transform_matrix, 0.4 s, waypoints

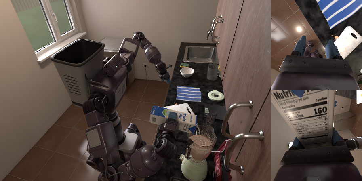R 557 -251 425, 0 100 0, -12 0 -99, 67. L 420 467 180, 27 20 -94, 74 -67 7, 60. Camera 613 -850 1054, -29 75 -59, 95 30 -8
right matrix: 0.993 -0.120 -0.002 0.557 0.003 0.004 1.000 -0.251 -0.120 -0.993 0.005 0.425; gripper: 0.067
left matrix: 0.621 0.736 0.269 0.420 0.711 -0.674 0.200 0.467 0.329 0.067 -0.942 0.180; gripper: 0.060

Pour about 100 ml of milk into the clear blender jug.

right matrix: 0.999 0.039 -0.003 0.554 0.003 0.007 1.000 -0.251 0.039 -0.999 0.007 0.411; gripper: 0.058
left matrix: 0.621 0.736 0.269 0.419 0.711 -0.674 0.200 0.467 0.329 0.067 -0.942 0.180
